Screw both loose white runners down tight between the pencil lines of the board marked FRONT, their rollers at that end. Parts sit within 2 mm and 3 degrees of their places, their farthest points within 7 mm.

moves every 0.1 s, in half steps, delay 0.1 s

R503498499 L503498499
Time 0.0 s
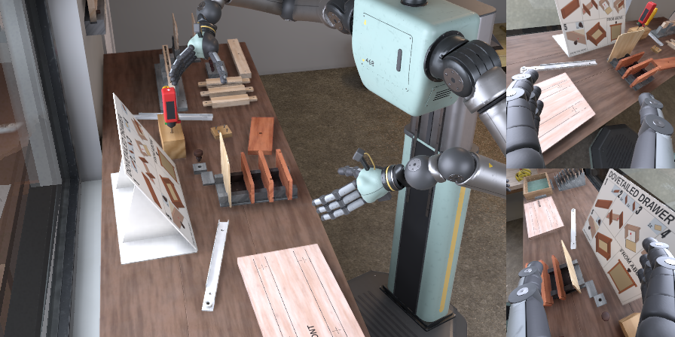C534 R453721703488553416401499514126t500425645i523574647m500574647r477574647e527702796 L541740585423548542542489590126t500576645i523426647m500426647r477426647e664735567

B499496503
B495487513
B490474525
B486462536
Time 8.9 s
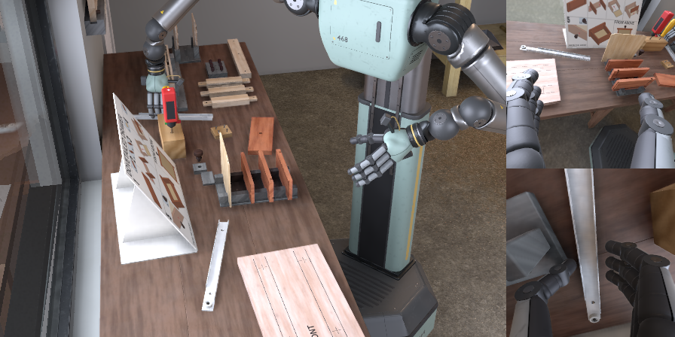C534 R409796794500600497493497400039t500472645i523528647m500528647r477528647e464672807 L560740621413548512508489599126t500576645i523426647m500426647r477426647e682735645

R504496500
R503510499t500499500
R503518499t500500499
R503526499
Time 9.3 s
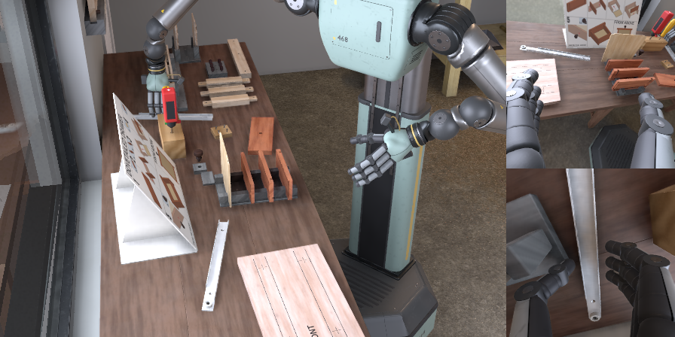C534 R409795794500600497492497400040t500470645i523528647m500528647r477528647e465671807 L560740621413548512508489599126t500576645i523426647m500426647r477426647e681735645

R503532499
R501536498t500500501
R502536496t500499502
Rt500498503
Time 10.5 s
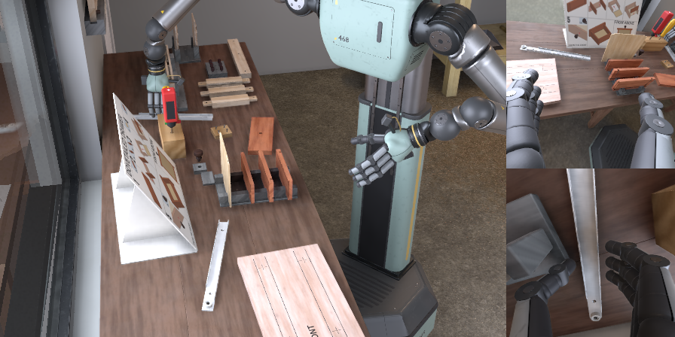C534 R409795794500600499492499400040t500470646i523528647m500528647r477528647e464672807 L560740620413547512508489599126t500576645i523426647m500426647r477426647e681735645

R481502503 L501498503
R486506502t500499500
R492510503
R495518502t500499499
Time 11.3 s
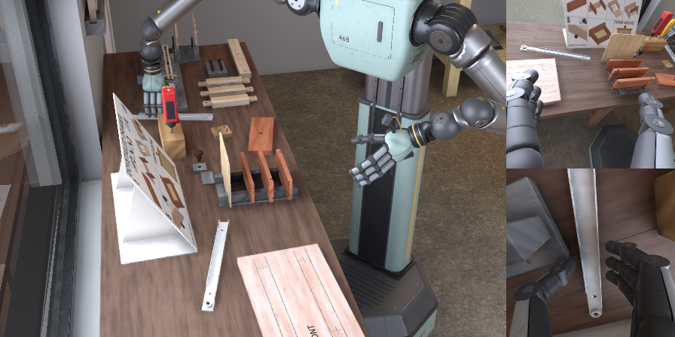C534 R406795795500600499492499400040t500470645i523528647m500528647r477528647e464677807 L561740620413547512508489599126t500576645i523426647m500426647r477426647e681735645

R499536497
hold
Rt500497503
hold
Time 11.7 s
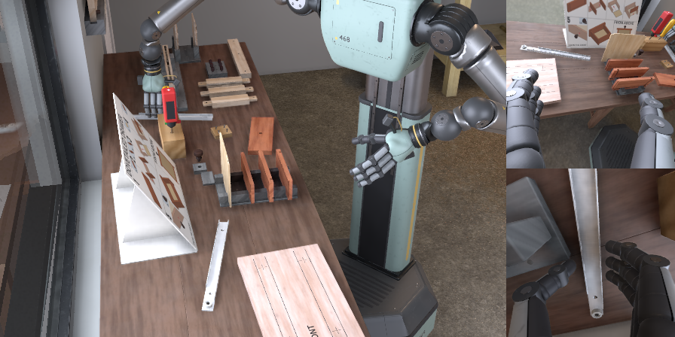C534 R406795795500600500492500400039t500471643i523528647m500528647r477528647e464679807 L561740620413547512508489599126t500576645i523426647m500426647r477426647e681735645

hold
R500522496
R499508497t500496503
R496500498t500497503
R491492500
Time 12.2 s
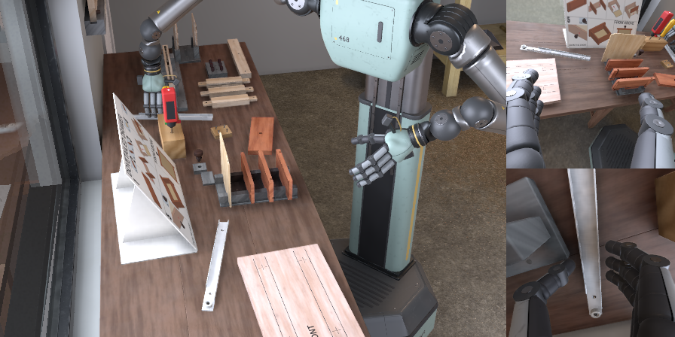C534 R406795795500600499492499400040t500470645i523528647m500528647r477528647e464677807 L560740621413547512508489599126t500576645i523426647m500426647r477426647e681735645

R482492501
R479494502t500502499
R484502502t500503498
R490508502
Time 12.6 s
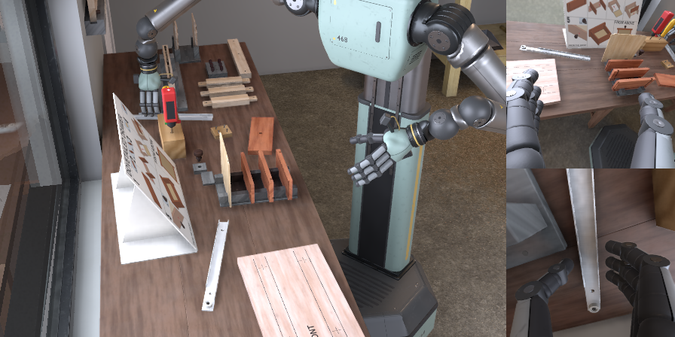C534 R402794795500600497493497400042t500468647i523528647m500528647r477528647e464680807 L560740621413548512508489599126t500576645i523426647m500426647r477426647e682735645

R497514503
R502516501
R503512499
R502508501
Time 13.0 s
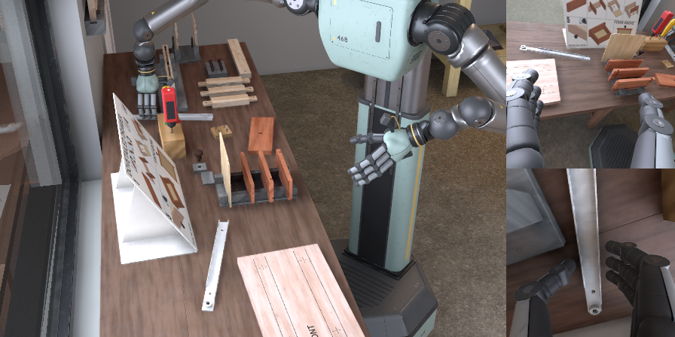C534 R401797795500600496493496400040t500471645i523528647m500528647r477528647e464686806 L560740621413548512508489599126t500576645i523426647m500426647r477426647e682735645

hold
hold
hold
R503500493499498502500
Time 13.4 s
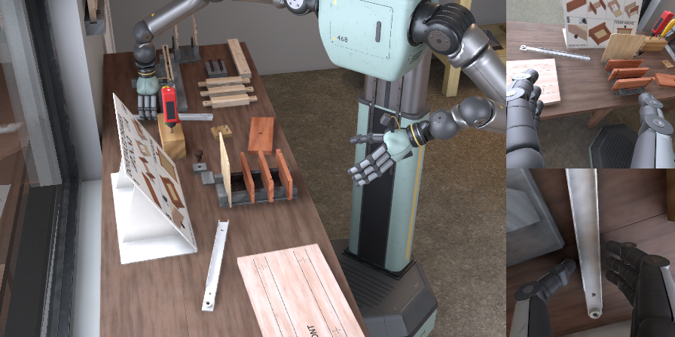C534 R400798795500600497493497400040t500471645i523528647m500528647r477528647e464688806 L560740621413548512508489599126t500576645i523426647m500426647r477426647e682735645

R502500486499496502500
R502498481500492500500
R501498478500490500500
R501498478500488500500
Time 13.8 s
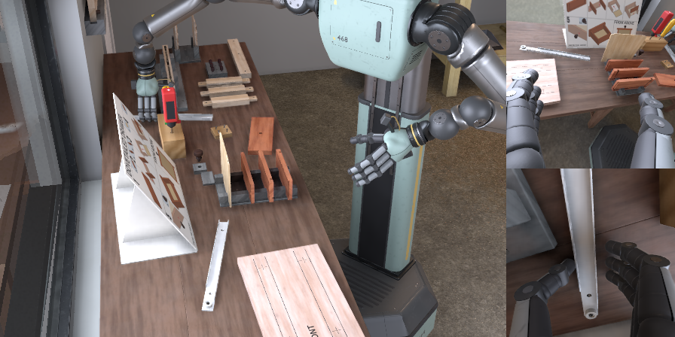C534 R400799792500600496497496400040t500470645i523528647m500528647r477528647e464688805 L560740621413548512508489599126t500576645i523426647m500426647r477426647e682735645

R502498481500486500500
R506498487500490500500
R511498496500494500500
R518498504
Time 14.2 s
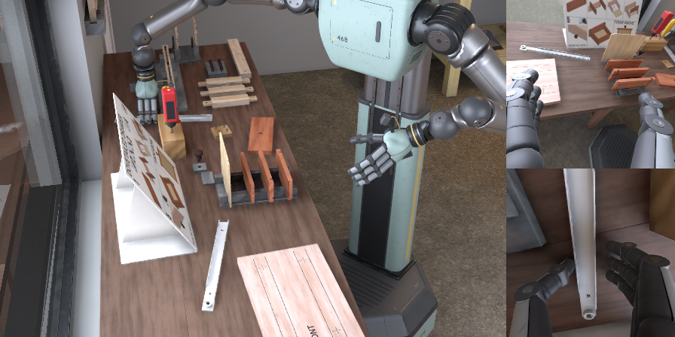C534 R400799788501600496505496400040t500470645i523528647m500528647r477528647e463690805 L560740621413548512508489599126t500576645i523426647m500426647r477426647e682735645

R528496506
R533496504
R534498502
R530498500
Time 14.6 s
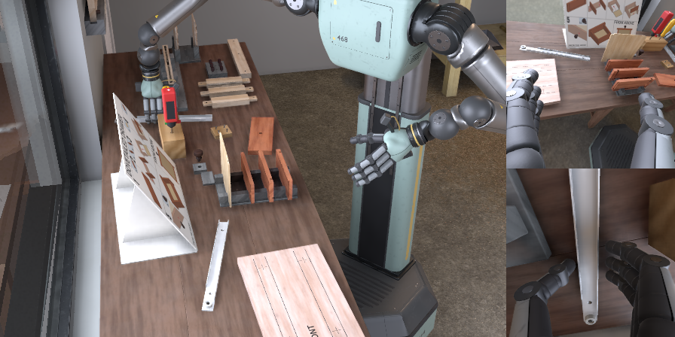C534 R406799789501600497506497400040t500470645i523528647m500528647r477528647e464683807 L560740621413548512508489599126t500576645i523426647m500426647r477426647e682735646

R523498502
R515498500
R508498501
hold
